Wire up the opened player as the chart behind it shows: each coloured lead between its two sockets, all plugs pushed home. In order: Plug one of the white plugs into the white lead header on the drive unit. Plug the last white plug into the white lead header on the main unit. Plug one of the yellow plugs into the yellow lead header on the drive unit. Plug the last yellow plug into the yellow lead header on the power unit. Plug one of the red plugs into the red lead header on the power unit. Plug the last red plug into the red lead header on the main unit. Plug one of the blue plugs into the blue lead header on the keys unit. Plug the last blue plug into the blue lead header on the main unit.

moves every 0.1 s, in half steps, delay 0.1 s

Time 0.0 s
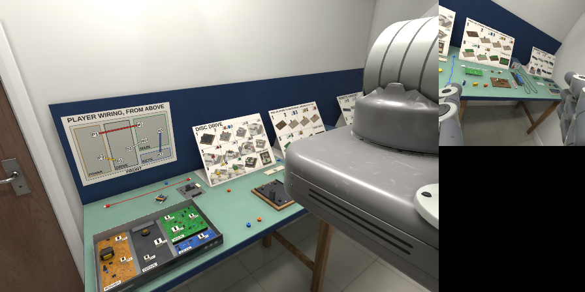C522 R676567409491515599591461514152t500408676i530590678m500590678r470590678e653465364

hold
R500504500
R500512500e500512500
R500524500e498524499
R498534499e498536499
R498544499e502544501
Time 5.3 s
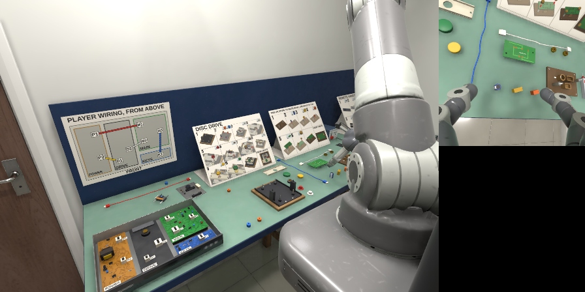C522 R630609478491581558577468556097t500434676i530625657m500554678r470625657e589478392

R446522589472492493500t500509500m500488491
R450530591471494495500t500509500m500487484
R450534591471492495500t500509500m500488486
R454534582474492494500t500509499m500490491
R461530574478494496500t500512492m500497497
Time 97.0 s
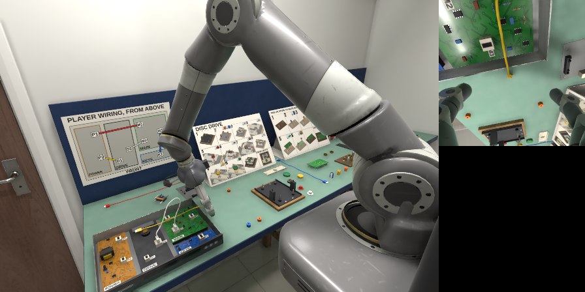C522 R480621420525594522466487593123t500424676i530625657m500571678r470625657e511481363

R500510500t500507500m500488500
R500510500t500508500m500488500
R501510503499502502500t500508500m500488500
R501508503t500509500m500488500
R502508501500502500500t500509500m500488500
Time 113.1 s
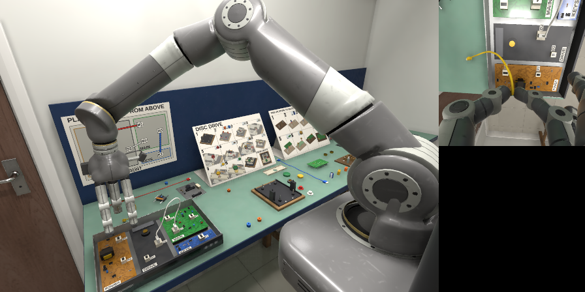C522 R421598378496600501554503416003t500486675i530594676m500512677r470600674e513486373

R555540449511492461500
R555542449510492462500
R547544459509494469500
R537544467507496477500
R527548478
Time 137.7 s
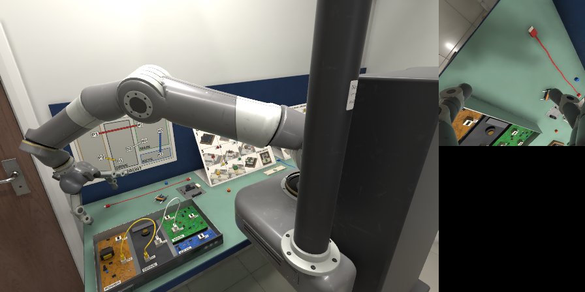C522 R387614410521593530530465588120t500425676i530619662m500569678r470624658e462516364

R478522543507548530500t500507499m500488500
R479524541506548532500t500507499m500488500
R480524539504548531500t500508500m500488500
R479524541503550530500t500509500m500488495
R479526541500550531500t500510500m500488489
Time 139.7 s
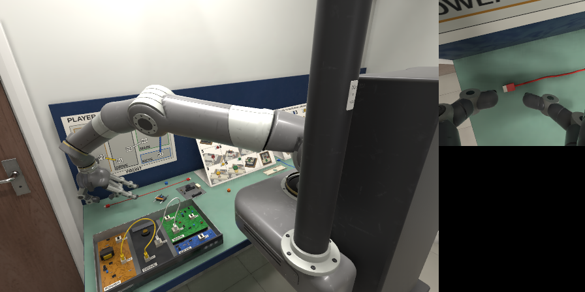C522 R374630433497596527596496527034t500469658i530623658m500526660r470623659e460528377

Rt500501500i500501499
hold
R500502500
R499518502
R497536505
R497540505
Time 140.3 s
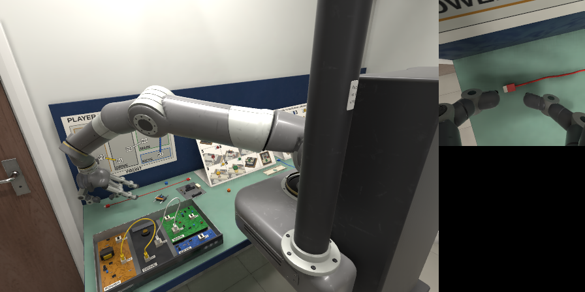C522 R373631434496596527596496527033t500471658i530625657m500527660r470623659e460529377

R498530504
R500520500
R500516500499500502500
R500512500
Rr500502498
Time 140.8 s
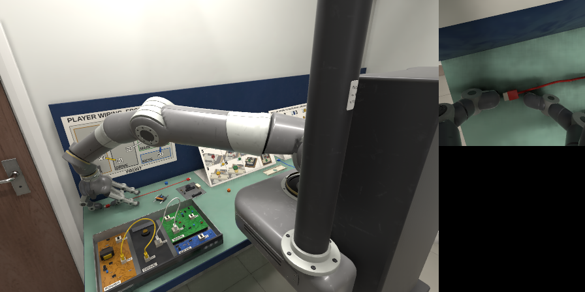C522 R373639434496596527596496527033t500471658i530625657m500527660r470623659e459535378

Rr500502498
Rt500503501m500497500
Rt500504501m500495500
Rm500495500
Rt500503500m500495500
Rt500503500m500495500
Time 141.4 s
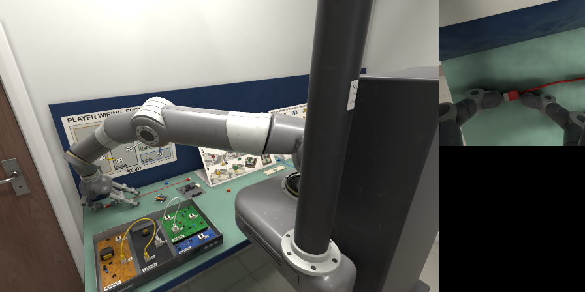C522 R373639434496596526596497527024t500474658i530625657m500522660r470623658e459535379

Rt500503500m500495500
Rt500503500m500495500
Rt500499500m500499499
Rt500502499i500498502m500495497r500500499
Rt500505498i500494505m500491496r500497503
Rt500506498i500493506m500489495r500493506
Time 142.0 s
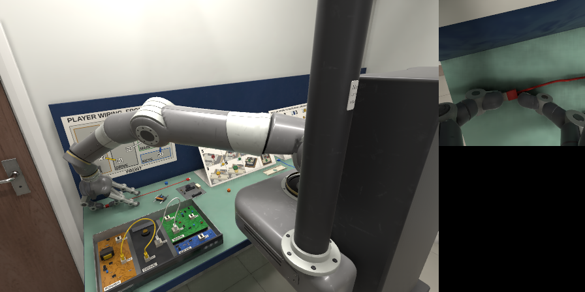C522 R373639434496596526596497527019t500476657i530624657m500518660r470623659e459535379

Ri500492506m500490496r500490508
Rt500507497i500492506
Ri500492506r500490508
Ri500492505
Ri500492505m500490496
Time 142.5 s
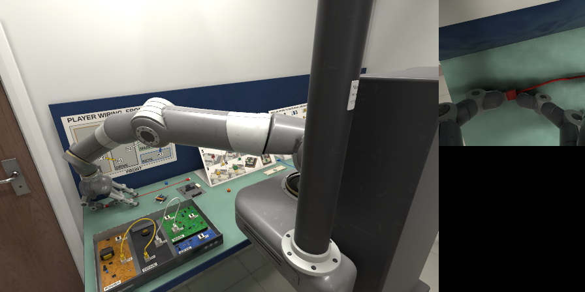C522 R373639434497596526596496527017t500476658i530613667m500516659r470620661e459536379

Ri500492505r500489508
Ri500492505
hold
R498500499t500508497r500492506
R498492499
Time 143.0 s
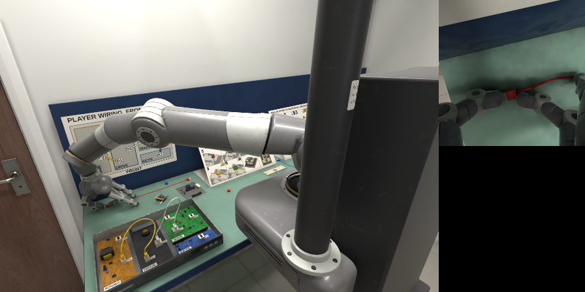C522 R373639434498596526596495527017t500476658i530601674m500516660r470618663e459536379

R497486501
R499482502r500492505
R500478500t500506497i500499500m500493497r500494504
R498474499t500505498m500495499r500495503
R500482500i500501499m500495498r500496502
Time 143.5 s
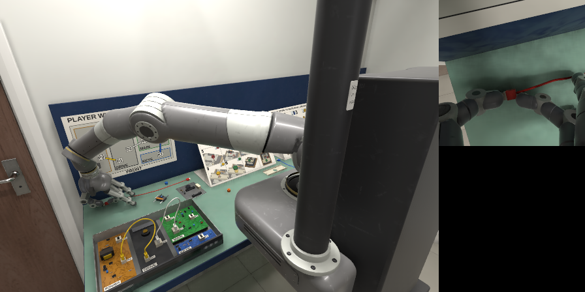C522 R373635434496596526596496527017t500476659i530599675m500516660r470608670e459532378

Rr500499500
Ri500502499r500499500
Ri500502499r500498501
hold
R500496500
R505476498
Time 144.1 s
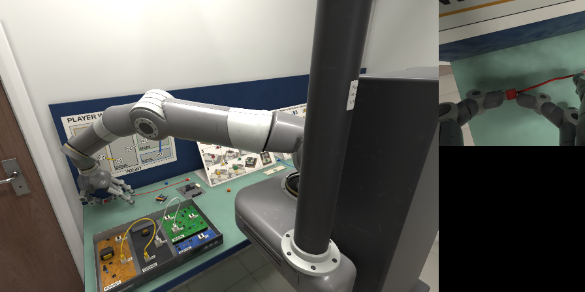C522 R373633434496596526596497527017t500476659i530601674m500516660r470603672e460530378

R511450496
R516430495t500505497i500501499
R521420497r500499500
R525412504501500498500
R530404508504500497500t500506497i500498501m500493497r500498501
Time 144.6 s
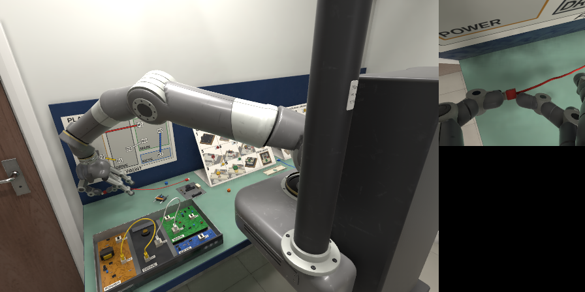C522 R376619434496596526596497527017t500476659i530602673m500516660r470602673e463517375

R530402511i500496502m500492497r500496502
R531402509502500496500t500507496i500495503m500491496r500495502
R532402512503502495500t500508496i500495502m500490496r500496502
R532402512m500489495r500497501
R531404513504500497500i500498501r500498501
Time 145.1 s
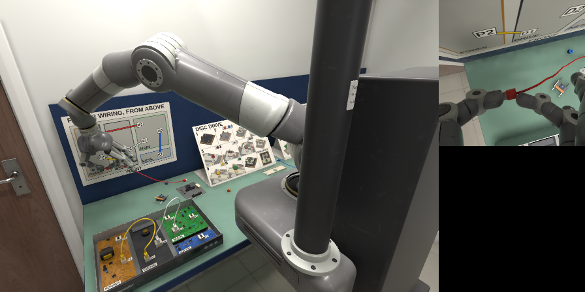C522 R384592436497596529596495527017t500476659i530597675m500516660r470597675e471499371

R531404513504500497500
R528404512502500496500t500509495
R528404512502500496500
R528406512503500495500
R529406510
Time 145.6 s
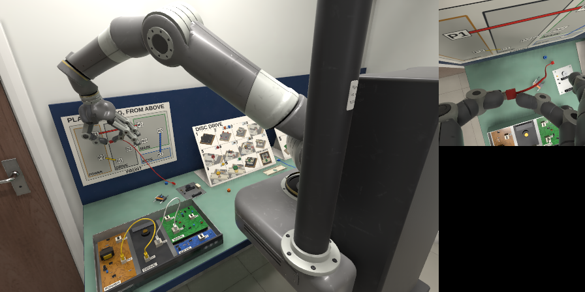C522 R393565440498595531596493527016t500476659i530595676m500516660r470595676e479486370

R534410504502500496500
R544416497503500495500
R553434484503500495500
R558454473501502494500
R562474466499502493500
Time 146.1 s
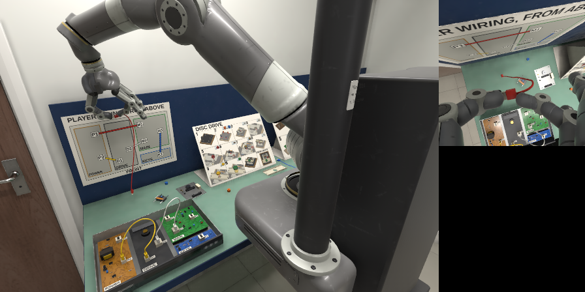C522 R404542439501594534596489527016t500476659i530595676m500516660r470595676e489476367

R564486462499502493500
R565494459499500493500
R564496456500500491500
R564496456500502491500
R564496458499502493500
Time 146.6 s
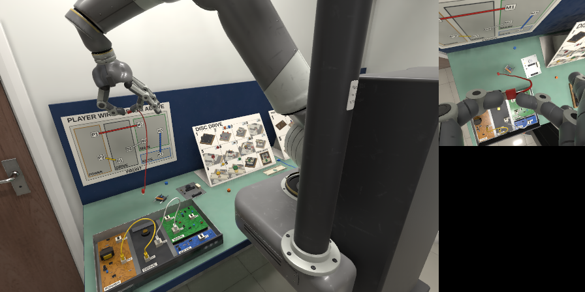C522 R421538429506594534595484527016t500476659i530595676m500516660r470595676e504465360

R564496458497502492500
R564496456497502492500
R564496458499500493500
R564496458499500493500
R555496462499502493500
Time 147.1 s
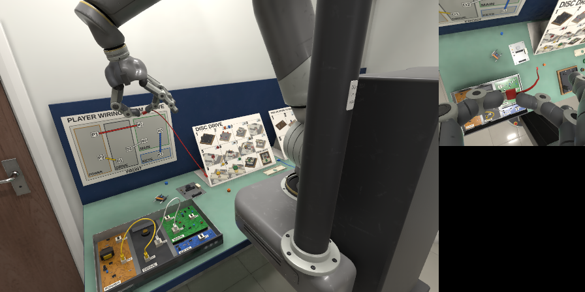C522 R439537418511594533594480526016t500476659i530595676m500516660r470595676e521457357

R542498470499502493500
R522500482
R508500493
Rt500508496i500499500m500491496
Rt500506497m500494497r500499501
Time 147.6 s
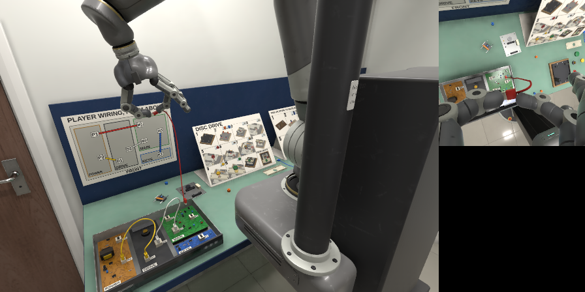C522 R448536411515593532594476526016t500476659i530595676m500516660r470595676e531454358

Rt500505497i500502499m500495498r500502499
Ri500505498r500504498
Ri500506497r500506497
Ri500505498
hold
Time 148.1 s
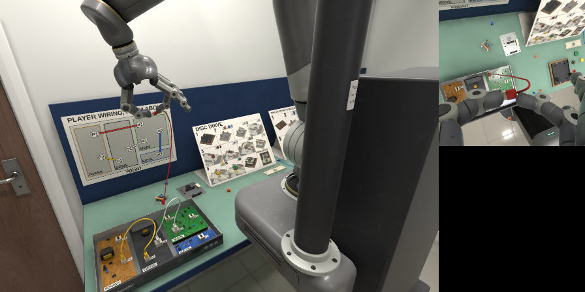C522 R448536411515593532594476526017t500476659i530598675m500516660r470598674e530454358

hold
Ri500501499r500502499
hold
hold
hold
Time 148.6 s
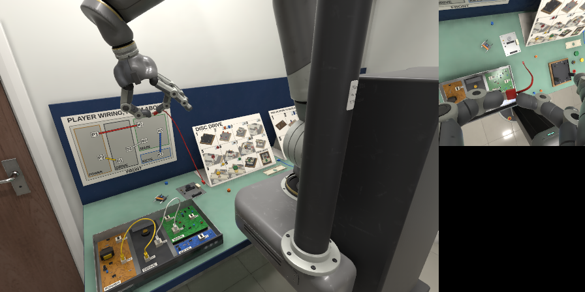C522 R448536411515593532594476526017t500476659i530602673m500516660r470602673e530454358

hold
hold
hold
hold
hold
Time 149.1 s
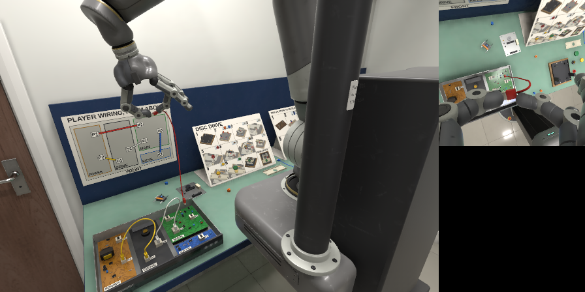C522 R448536411515593532594476526017t500476659i530602672m500516660r470602673e530454358

hold
hold
hold
hold
hold
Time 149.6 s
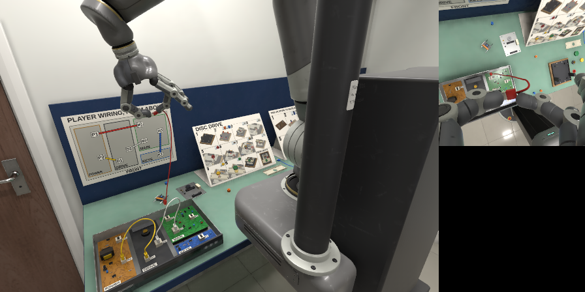C522 R448536411515593532594476526017t500476659i530602672m500516660r470602673e530454358

hold
hold
hold
hold
hold
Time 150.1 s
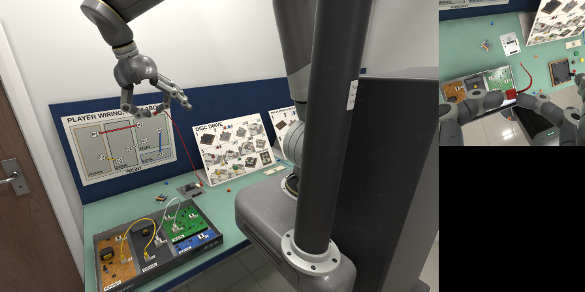C522 R448536411515593532594476526017t500476659i530602672m500516660r470602673e530454358

hold
hold
hold
hold
hold
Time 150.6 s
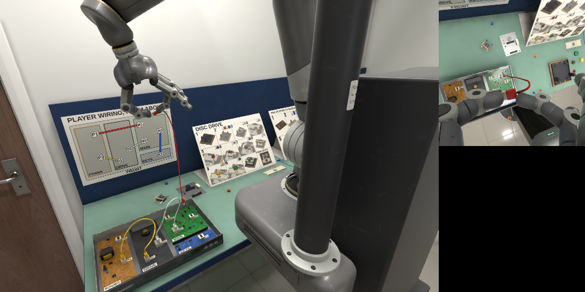C522 R448536411515593532594476526017t500476659i530602672m500516660r470602673e530454358

hold
hold
hold
hold
hold
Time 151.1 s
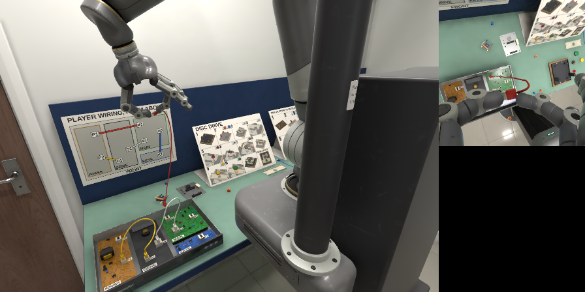C522 R448536411515593532594476526017t500476659i530602672m500516660r470602673e530454358

hold
hold
hold
hold
hold
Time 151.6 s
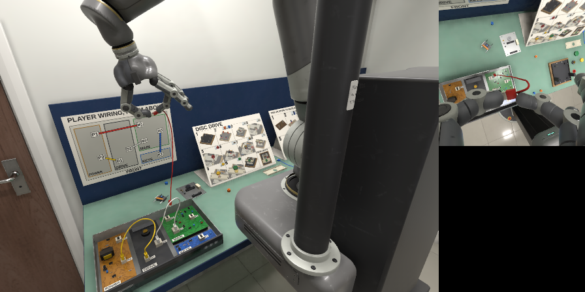C522 R448536411515593532594476526017t500476659i530602672m500516660r470602673e530454358

hold
hold
hold
hold
hold
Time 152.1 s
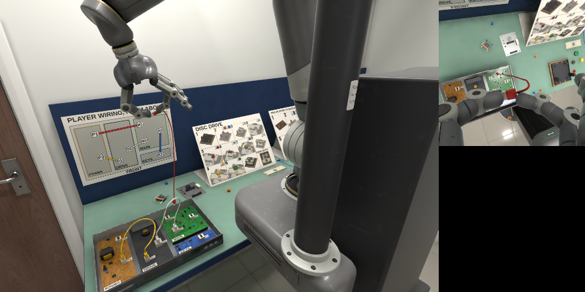C522 R448536411515593532594476526017t500476659i530602672m500516660r470602673e530454358

hold
hold
hold
hold
hold
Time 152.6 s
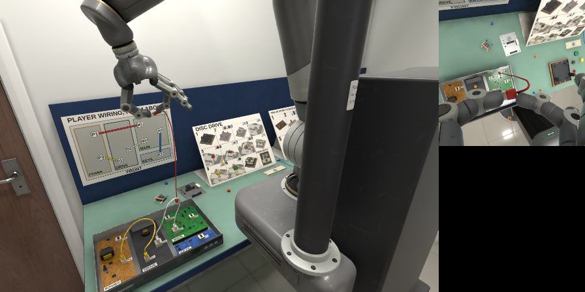C522 R448536411515593532594476526017t500476659i530602672m500516660r470602673e530454358

hold
hold
hold
hold
hold
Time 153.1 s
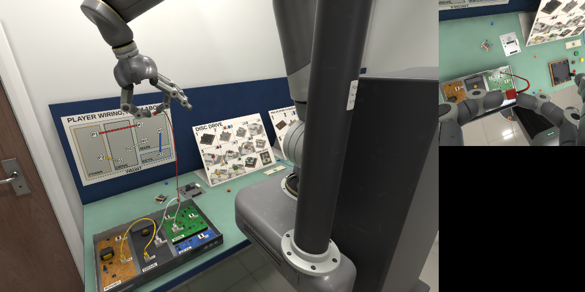C522 R448536411515593532594476526017t500476659i530602672m500516660r470602673e530454358

hold
hold
hold
hold
hold
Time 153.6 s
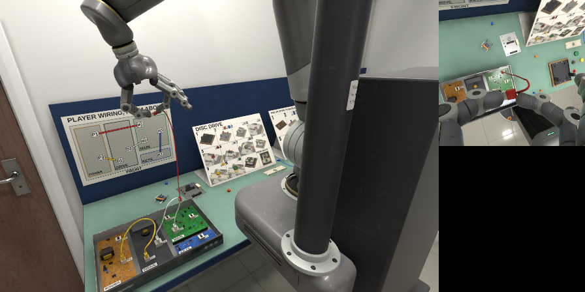C522 R448536411515593532594476526017t500476659i530602672m500516660r470602673e530454358

hold
hold
hold
hold
hold
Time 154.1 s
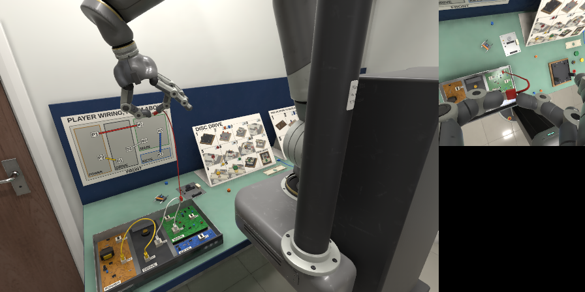C522 R448536411515593532594476526017t500476659i530602672m500516660r470602673e530454358

hold
hold
hold
hold
hold
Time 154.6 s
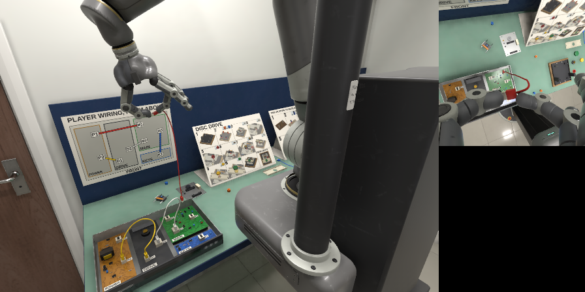C522 R448536411515593532594476526017t500476659i530602672m500516660r470602673e530454358

hold
hold
hold
hold
R500524496
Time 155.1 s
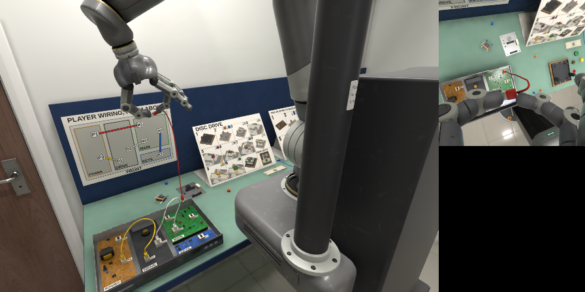C522 R448536411515593532594476526017t500476659i530602672m500516660r470602673e530454358

R500548491
R494560486
R484560479t500506497i500499501m500493497r500499500
R465560471i500496502m500492497r500497502
R452558467t500507496i500495503m500491496r500495502
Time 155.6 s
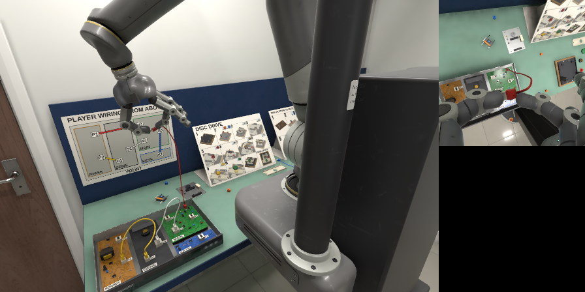C522 R446550407516593532594476525016t500476659i530602673m500516660r470601673e526455357

R444556465t500508496i500495502r500495503
R442556464i500496502m500490495r500496502
R444556465t500509496m500489495
R443556462500498500500i500498501r500498501
R442554464
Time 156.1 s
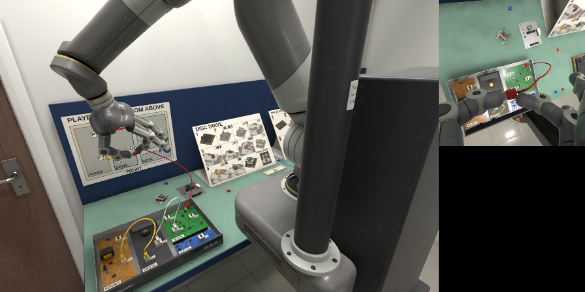C522 R430566397516593532593475525016t500476660i530596676m500516660r470596676e509463351

R444554465t500509495
R444556465
R445558466499500502500
R444560465
R444560465
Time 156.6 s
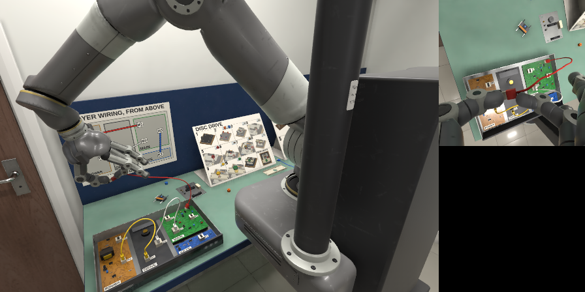C522 R414581388517593533593474526016t500476660i530595676m500516660r470595676e492474346

R445562466
R447564467
R446566469
R445566468
R445566466
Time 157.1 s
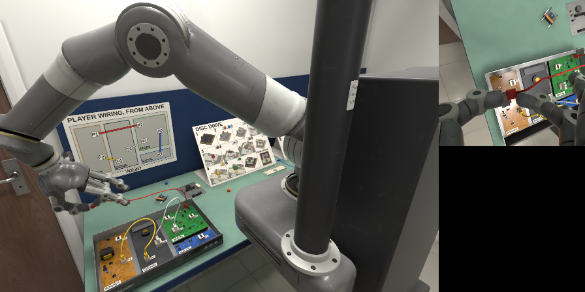C522 R399599378517593533593474525016t500476660i530595676m500516660r470595676e477491342

R447564467500498500500
R450564470
R455562473
R467560481
R479554487
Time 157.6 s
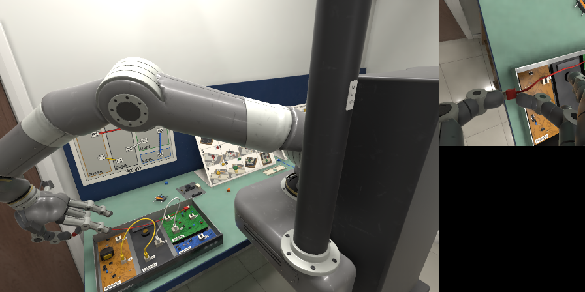C522 R386617370518593533593473526016t500476660i530595676m500516660r470595676e465513340

R489544495
R494532499t500508496m500490496
R498516499499500502500t500506496m500493497
Rt500505497i500501499m500494498r500501499
Rt500502497i500508496m500499498r500508496
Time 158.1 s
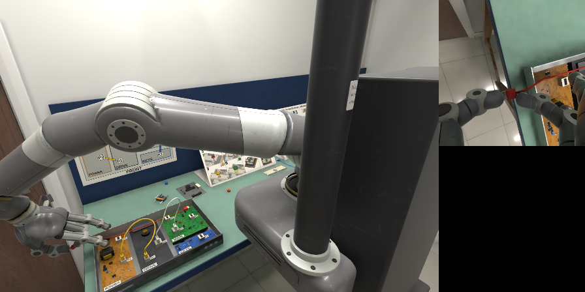C522 R384627369517593533593474526016t500476660i530595676m500516660r470595676e462522340

Rt500497499i500520489m500506499r500519489
Rt500494499i500521487m500511500r500522487
Rt500493500i500519487m500512501r500516489
Rt500496499i500513490m500507500r500513490
Rm500503500
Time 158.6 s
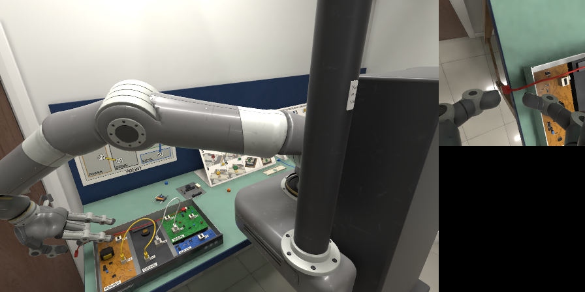C522 R384626369517593532593474526032t500471658i530620661m500527660r470618663e462522340

hold
hold
hold
R502496501
R502480501
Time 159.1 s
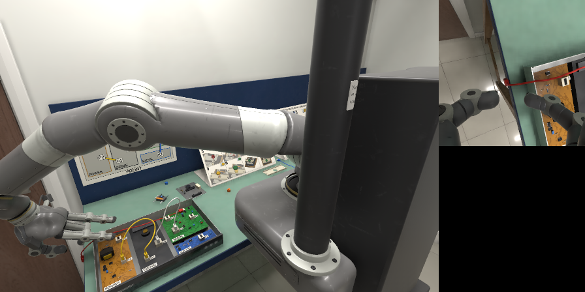C522 R384626369517593532593474526035t500470657i530624657m500528660r470625657e462522340

R500460500
R500454500
R500462500
R499480502
hold
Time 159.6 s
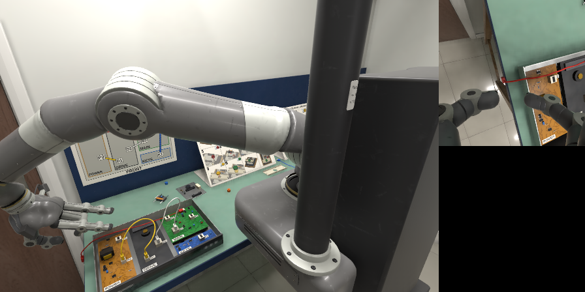C522 R384617369516593532593474526035t500470657i530624657m500528660r470625657e464516340

R502500501
hold
Rt500499501
Rt500493508m500508507
Rt500476517m500527517
Rt500455519m500548518
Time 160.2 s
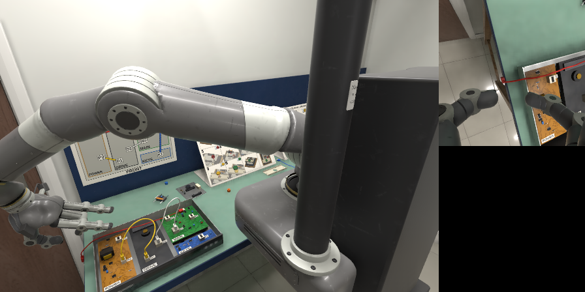C522 R384617369517593532593474526044t500466662i530624657m500533665r470625657e464516340

Rt500450511m500551509
Rt500465503
Rt500482499m500516498
Rt500490497
Rt500494498
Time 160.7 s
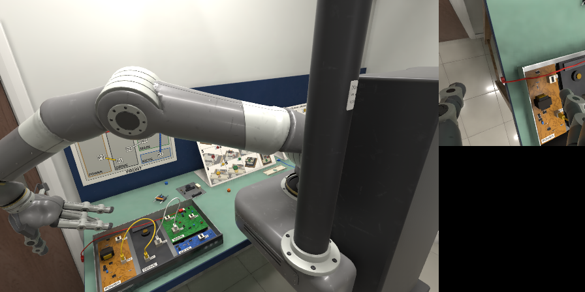C522 R384617369517593532593474526152t500412677i530624657m500590678r470625657e464516340

R500500500500498500500t500501499m500495500
R500500500496486496500t500501501m500496502r500499500
R499502502491474491500t500505502i500497502m500491503r500497503
R500502504488462487500t500506499i500500499m500494499r500501499
R501504503486452484500t500509499i500501499m500492499
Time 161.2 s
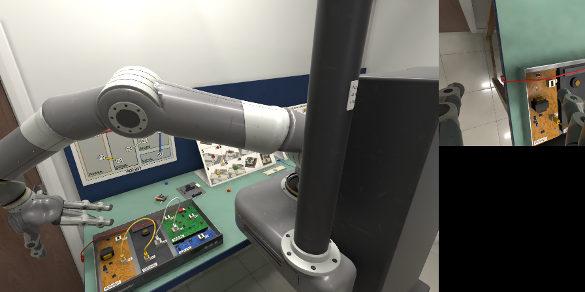C522 R384617369517594531587471540148t500412677i530622659m500584680r470624658e464516342

R501504503484450483500t500508498m500494498
R499504502483450485500t500508499m500491499
R498504504483450485500t500507499m500490499
R501502503483448485500t500507500m500489500r500502498
R500504504484448487500t500507500m500489500
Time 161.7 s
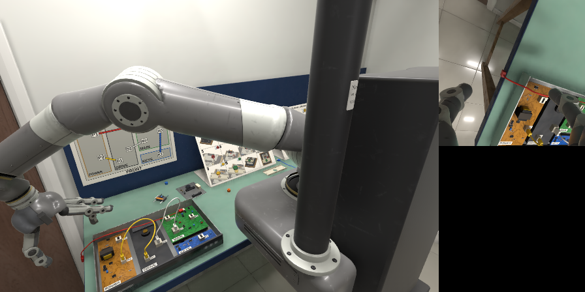C522 R383619369518595525552469580120t500425676i530625657m500569678r470623659e463516348

R500504504484450487500t500507500m500488500
R501504503484450487500t500508500m500488500
R499506502483448489500t500508500m500488500
R500504504483448489500t500509500m500488500
R501504503483448489500t500509500m500488500
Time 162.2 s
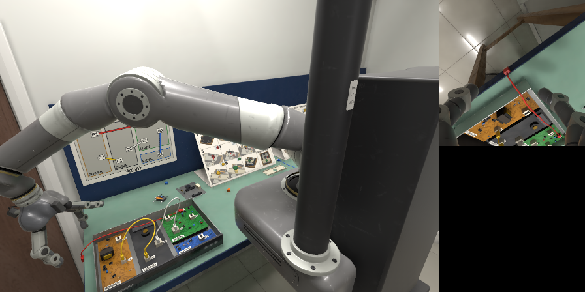C522 R383620370518596519503480598093t500435676i530625657m500551678r470622659e462515354

R499504502483448489500t500509500m500488500
R499504502482448491500t500510500m500488500
R500508504484452492500t500509500m500488500
R500512504486458493500t500510500m500488500
R500524500491474496500t500511500m500488500
